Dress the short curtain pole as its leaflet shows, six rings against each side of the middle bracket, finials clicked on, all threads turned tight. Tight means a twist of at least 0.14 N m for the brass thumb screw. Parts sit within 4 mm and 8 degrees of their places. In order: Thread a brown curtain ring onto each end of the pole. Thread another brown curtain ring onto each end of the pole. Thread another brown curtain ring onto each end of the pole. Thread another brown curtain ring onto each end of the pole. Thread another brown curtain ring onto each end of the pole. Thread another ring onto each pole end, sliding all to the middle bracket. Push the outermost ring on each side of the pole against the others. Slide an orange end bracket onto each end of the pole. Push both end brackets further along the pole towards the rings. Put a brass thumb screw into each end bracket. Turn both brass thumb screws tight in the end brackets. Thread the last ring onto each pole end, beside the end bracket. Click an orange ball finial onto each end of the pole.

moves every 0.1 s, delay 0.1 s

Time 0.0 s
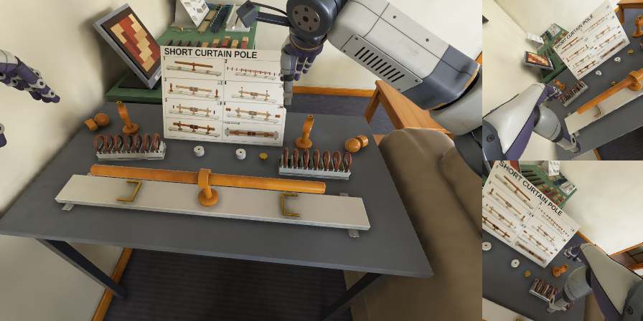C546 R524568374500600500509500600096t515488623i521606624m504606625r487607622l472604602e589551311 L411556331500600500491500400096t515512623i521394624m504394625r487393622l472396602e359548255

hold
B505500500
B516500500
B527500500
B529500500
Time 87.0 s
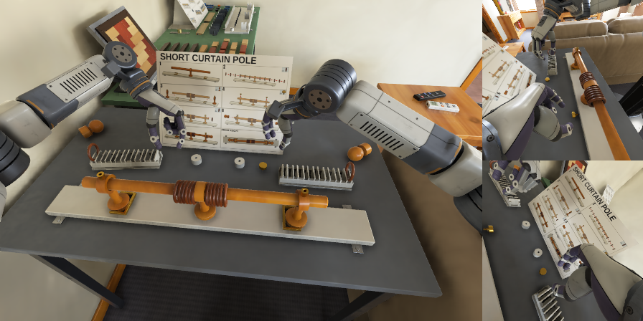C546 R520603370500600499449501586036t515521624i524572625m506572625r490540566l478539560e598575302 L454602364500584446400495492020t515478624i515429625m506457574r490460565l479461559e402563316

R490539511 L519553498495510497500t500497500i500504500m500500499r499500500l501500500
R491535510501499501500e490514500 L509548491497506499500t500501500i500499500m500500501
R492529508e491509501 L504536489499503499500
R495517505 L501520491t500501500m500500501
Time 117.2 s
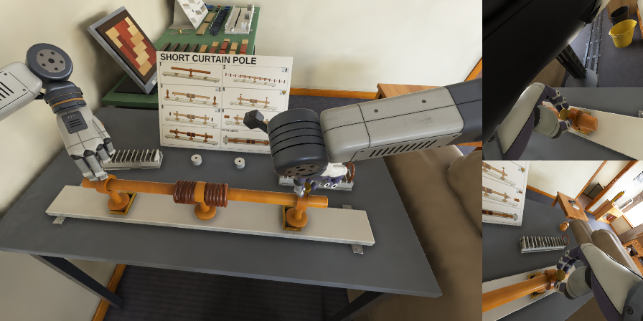C546 R533600330500600500575500566025t513525625i524566625m506564625r490542556l478542551e594531305 L416600341501600500444500583024t516474624i523435626m506434625r490459556l478459551e373560291

Rl500499503 Lt499503500m500496500l500502505
Rt502499500r500499507l501498506 Li500498500r500501507l500501504
Rt501501501m500501501l500500503 Lt500499500l500501503
Rr500500504l500500503 Lr500500504l500500502
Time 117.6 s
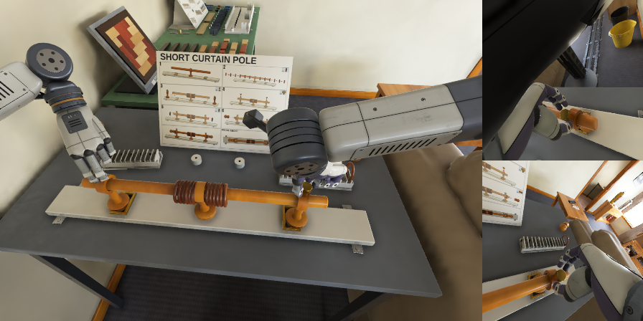C546 R533600330500600500575500566031t515523624i524569625m506569625r491540562l479540556e594531305 L416600341501600500444500583031t515477624i524431626m506430625r490460562l478460555e373560291

R500501500500498500500t500501500l500500502e499491498 L500501500500497500500
R500501500500478500500r500500502e512484488 L500501500500478500500r500500502l501500502
R500501500500455500500 L500501500500454500500
R500499499500438500500l500500501 L500499499500438500500l500500502e473491453
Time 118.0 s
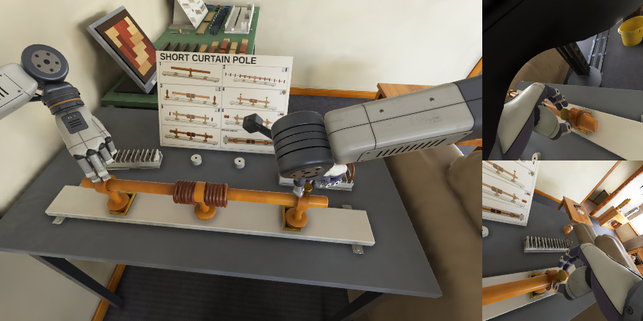C546 R533600330500600500563500578030t515524624i524569625m506569626r491540565l478540558e595528303 L416600341500600500431500572030t515475624i524431625m506430625r490460565l478460557e372559289

R501499498500433500500 L501498499500433500500l500500502
R501499499500436501500 L501498499500436500500
R501500500500440501500l501499501 L500500500501440499500
R500499501501446501500 L499500500501446499500
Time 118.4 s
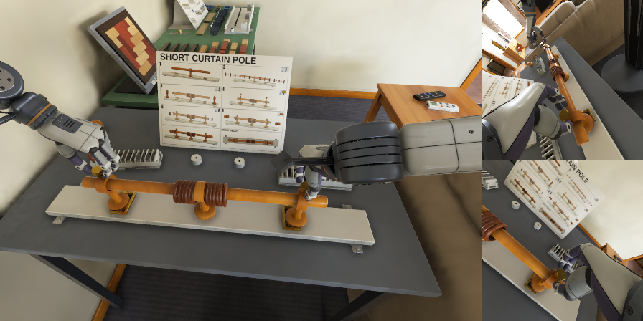C546 R533600330501600498476502597030t515524624i524569625m506569626r491540566l478540559e618532286 L416600341499600500401499488030t515475624i524431625m506430625r490460566l478461560e361555267

R500499500501452501500e521504474 L499500500501452499500
R501500500500457501500 L500499500501457500500
R501500501500459501500 L501500500501459500500
R500500502500460501500 L501500500501460500500
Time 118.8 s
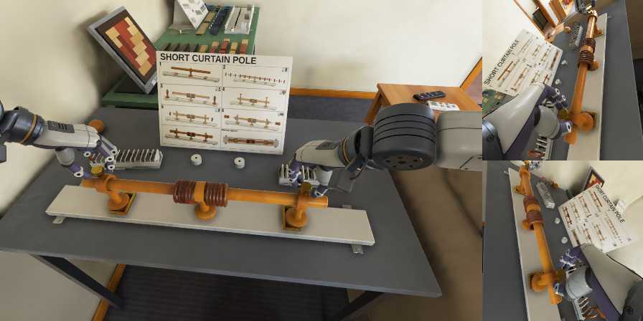C546 R533600330501600499430502571030t515524624i524569625m506569626r491540566l479539560e623533280 L416600341499600500421499439030t515475624i524431625m506430625r490460566l478461560e359552257

R500499502500461501500e502521504 L500500500501460499500
R500499501500460501500e502535508 L500499500500460499500
R500500500500457501500e496546515 L500500500500458500500
R500501500500453501500 L501500501500454500500
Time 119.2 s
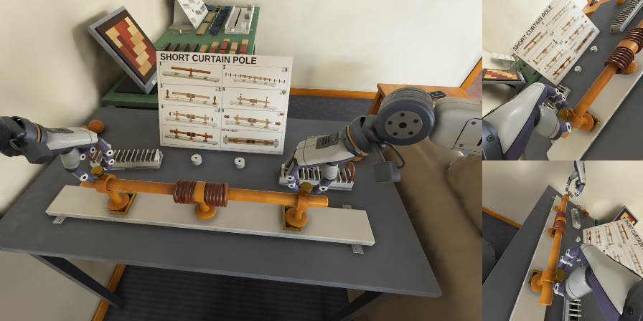C546 R533600330501600500402501520030t515524624i524569625m506569626r491540566l479539560e624544282 L416600341500600500468500405030t515475624i524431625m506430625r490460566l478461560e359551252

R500501500500449500500 L501500501500450500500
R500500501500445500500 L500500501500444500500
R499500501500440500500t500506500i500495500m500495500 L499500501500439500500t500495500i500505500m500506500e513514555
R499501501500436500500t500510500 L500500501500435501500m500510500
